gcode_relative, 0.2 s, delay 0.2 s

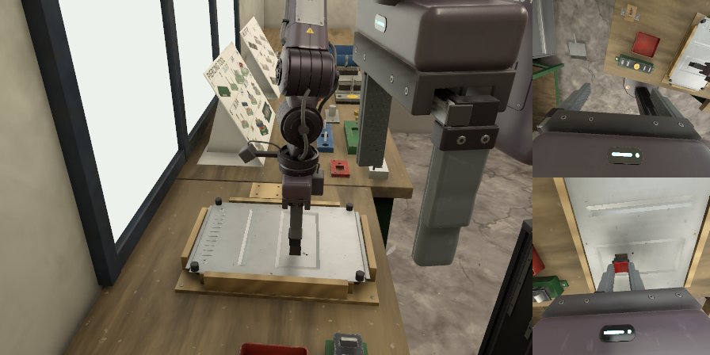R 397 -64 942, 0 0 -100, -17 -99 0, 24. L 389 324 1249, 0 0 -100, 0 -100 0, 110. Base. Camera 493 560 1391, -6 -87 -48, -100 7 -1

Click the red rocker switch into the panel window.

T1 G91 G1 X0.1 Y0.2 Z-7.4 A0.0 B0.0 C0.0 S0.0
